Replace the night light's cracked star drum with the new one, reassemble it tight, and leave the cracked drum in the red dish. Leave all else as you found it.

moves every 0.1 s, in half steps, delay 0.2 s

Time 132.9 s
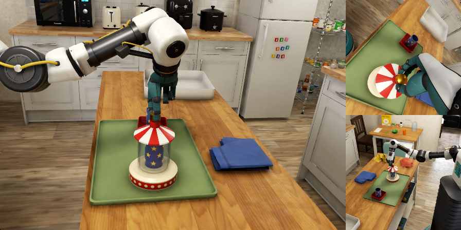C524 R492582433502599483486517597023t515527625i524565626m506564626r490540566l479539560e422548410

R497496497499598498500t501512497i499494499m500496498l501500497
R497494499500602500500r500500497l501501497
R500496500500606500500t503512497i499492498m500494498r500500497
R499496498500610500500t504514496m500493497r500500497l500500498
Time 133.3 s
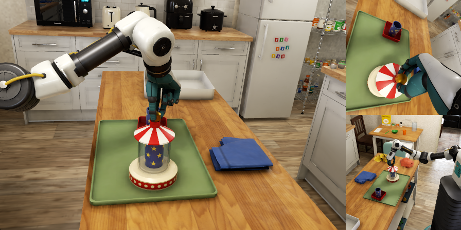C524 R492582433493598484538518591021t514529624i524565626m506565625r490540564l479539557e417556402

R499496498500612500500r500500497l500500498
R499496498500614500500t503515496i498492498l500500498
R497496499500614500500m499494498r500501497l500501498
R497496497500614500500
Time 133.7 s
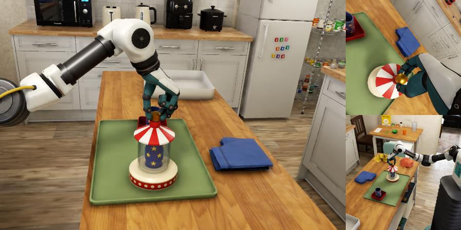C524 R493582433484598494592517536020t515529624i524564626m507564624r490540560l479540554e412564400

R497496497498614501500r500501498l500501498
R497496497498614501500
R497494499498590501500r499501498
R497494499498546501500
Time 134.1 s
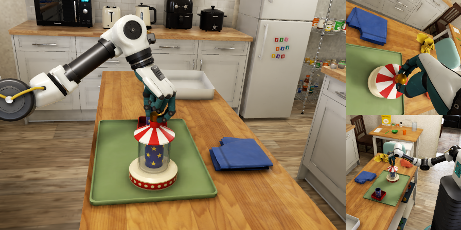C524 R492582433485598508589517458020t515528624i523564626m506563625r490541558l479541552e410567413

hold
hold
R497494499500492500500t503512497i500494498m500496499r500501500
R498494501500478500500t501504499i500498499m500499499
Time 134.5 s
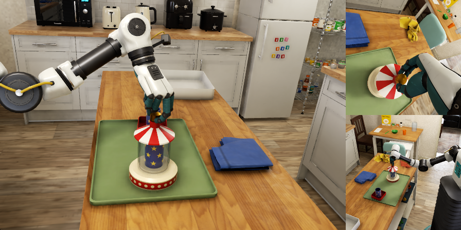C524 R492582433488599512572517432020t515528625i523564626m506563625r490542556l478541551e411565421

R501496502501440502500t499499500i500501500m500501500r500499500
R500496504501402502500t499497500i499503500m500504500r500499500
R499496503500380500500t499496500i499505500m500505500
R497496503500374500500
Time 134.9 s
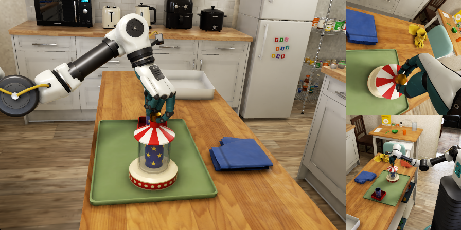C524 R493582433485598508588517456023t515526625i524565626m506564625r490542556l478541551e411566418

R495496504500378500500m500502500
R494494507502380499500i501501500r500499502l500499502
R493496505503386501500t500501500m500501501r500499506l500499503
R495496504503390501500
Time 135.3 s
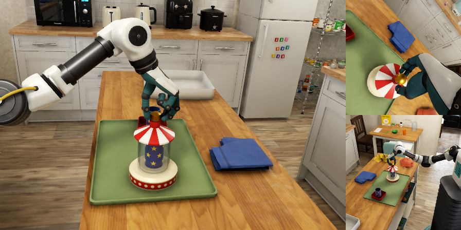C524 R493582433484598492590518540031t515523625i523570626m506568625r490541556l478541551e411565402

R494496502502392499500l501499505
R494496502502394499500m501500500r500500502
R492496501500404500500t500506500i500494500m501495500r500500504l501499505
R493494503500422500500
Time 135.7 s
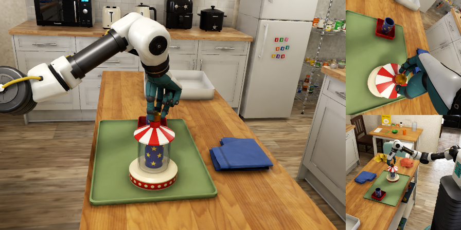C524 R493582433494598484535518592030t515524625i524570626m506569626r490540562l479540556e416557400

R494494502500446500500t500506500i500494500m500494500
R496494500500472500500t500501500i500494500m500499500
R496496500499504498500t500506498i499497499m500498499l500500499
R497496499499548498500t500512496i499495498m500496497r500500497l500500498
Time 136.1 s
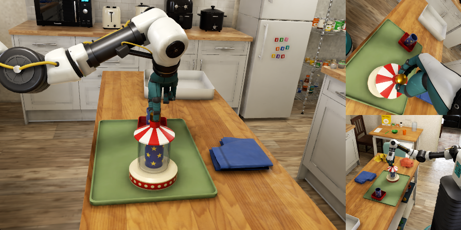C524 R492582433502599483486517598023t516527625i524565626m507565626r490540566l479539560e421548410

R499496498500582500500t501518495i499494498m499493497l501500497
R499496498500598500500i499493498r500500497
R499496498499602498500t501515496r500500497l501501497
R500496500499608498500r500500497
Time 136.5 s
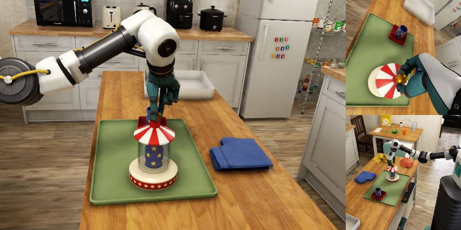C524 R492582433495598483524518595021t515529624i524564626m506565625r490540563l479539558e419553404

R500496500500612500500l500500498
R499496498500612500500r500500497l500500498
R499496498500614500500
R498496496500616500500r500501497l500501498
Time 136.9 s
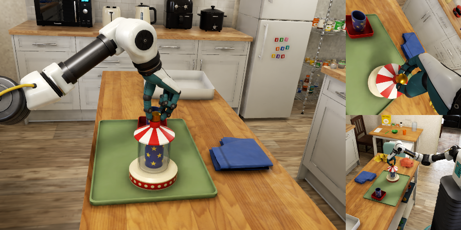C524 R492582433485598491584517551021t515529624i524564626m506565625r490540561l479540555e412562399

R498496496500616500500
R498496496498614501500
R497496497498612501500t501514496i499494498m500494498r500501499l500500499
R497494497498576501500t500506498i499497499m500498499
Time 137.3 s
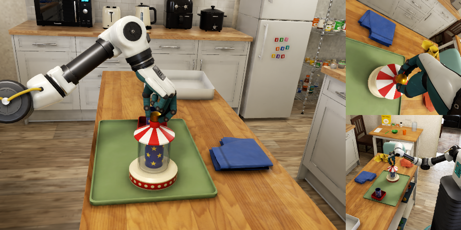C524 R492582433484599506595517473021t515528625i524564626m506564625r490541558l479540553e410567410

R497494499498526501500t501500500i500501500m500501500r500500501l500500501
R497494499501464502500t501498500i500503500m500503500r500499501l500500501
R498496501501412502500t501497500i500505500m500505500
R496496502500384500500t500497500m500504500
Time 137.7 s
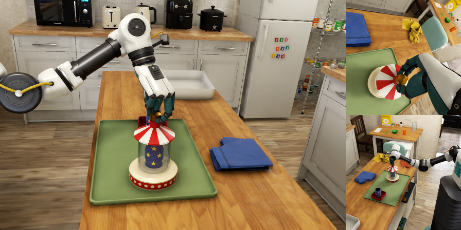C524 R493582433487599511577517438023t514526625i524564625m506565625r490541558l478540553e411566421

R497496503500376500500i500503500m500502500
R496496506500376500500i500502500r500500501l501500501
R495496509500378500500t500501500r500499503l500500502
R494496507500384500500r500500506
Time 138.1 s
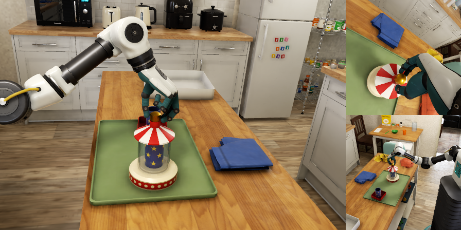C524 R493582432483598497598518513030t515523625i524569625m506569625r490541558l478540553e410567407

R493496505503386501500
R494496502503392501500l500500502
R494496502502396499500r500500502
R494496501502398499500t500506500i500495500m501496500r500500502l501499504
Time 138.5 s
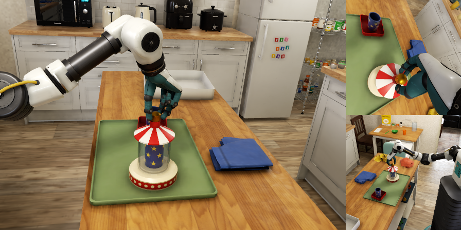C524 R492582433490598485557518580030t515524625i524570625m506569625r490540564l478540555e414560399

R492496501502414499500
R493494503500438500500t500506500i500495500m500495500
R494494501500466500500t500501500i500494500m499500500
Rt499504499i500498500m500499500
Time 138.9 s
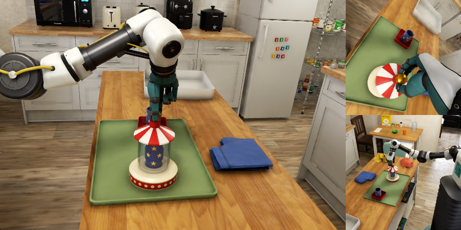C524 R492582433501599483495517598024t515528625i524566626m507566625r490540566l479539559e420551407

Rt500511497i499497499m500497499r500500498l500500499
R497496499t500515495i499496498m500494498r500500497l500500497
Rt500512496m500496498
Rt500512497i499494498m500494498r500500497
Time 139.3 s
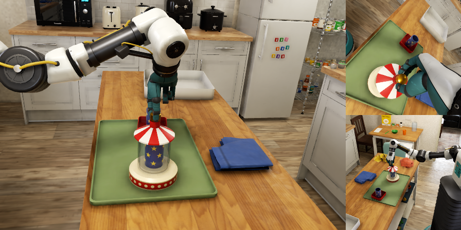C524 R492582433502599483485517597022t516529625i524565626m506565625r490540565l479539559e422548410

R496494502499504498500r500500497l501501498
R499496503499536498500t500514496i499494498m500494498l501501498
R501496502500574500500t500515496i499493499m500493498r499500497l501501498
R500496500500596500500t500516496l500500498
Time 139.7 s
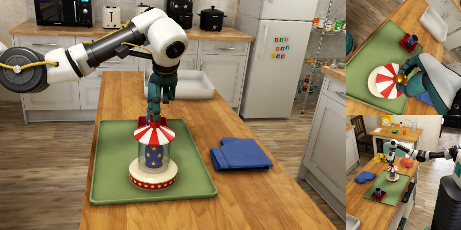C524 R492582433502599483489517598021t516529625i524564625m506565625r491540561l479540555e421548410

R500496500500600500500r500500497l500500498
R500496500500606500500i499493498r500501497l500500498
R500496500500610500500t501516495l500501498
R499496498500612500500
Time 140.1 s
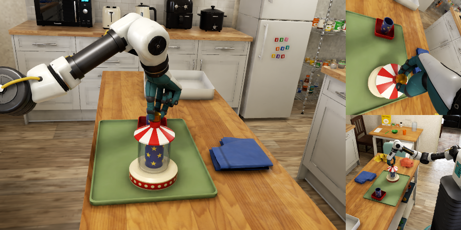C524 R492582433491598485553517583020t515529625i524564626m507565625r490540559l479540553e416558400

R499496498500614500500
R499496498500614500500r500501499l500501499
R498496496498614501500
R497496497498614501500
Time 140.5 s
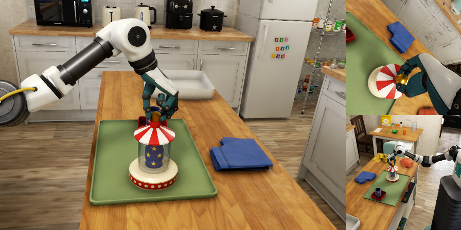C524 R493582433483599498597517519020t515529625i524563625m507565625r490541557l478541551e411565402

R497496497498614501500r499502499
R497496497498592501500t501509498i499497499m499496499r500501500
R496494500498540501500t500501500i500499500m500499500r500499500
R496496500499482503500t500498500i500502500m500502500r500499500
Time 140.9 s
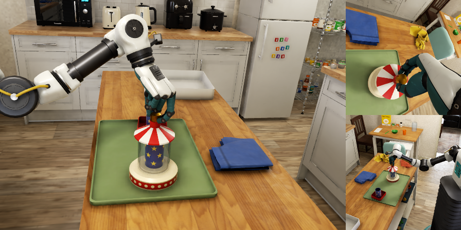C524 R493582433487599510580517443020t515529625i524563625m507565625r490543556l478542551e410567417

R498496501501426502500t501496500i500504500m501504500r500499500
R497496503501392502500t500496500i500505500m500505500
R497496503500378500500m500503500
R495496504500376500500r500499502l500499502
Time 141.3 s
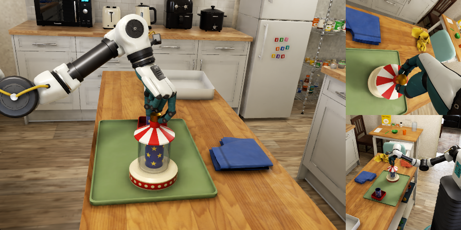C524 R493582433484598506591517463027t515525625i524566625m507567625r490542556l478542551e410567417

R496496506500378500500r500499503l501497503
R496496506502382499500t500501500r500499507l500499504
R495496504503386501500l501498504
R493496503503390501500t500501499l500499506
